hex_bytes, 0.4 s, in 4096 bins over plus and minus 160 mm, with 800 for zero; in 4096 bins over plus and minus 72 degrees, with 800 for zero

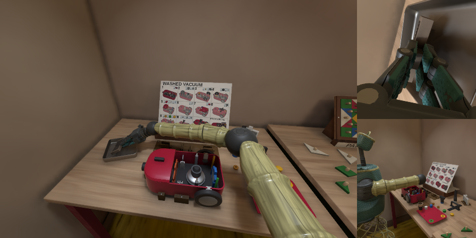R -351 565 627, -86 50 0, 50 86 1, 11. Base. Camera 629, 0 52 85, 100 0 0

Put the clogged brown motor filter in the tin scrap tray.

7F686B83F800800800F00800800800
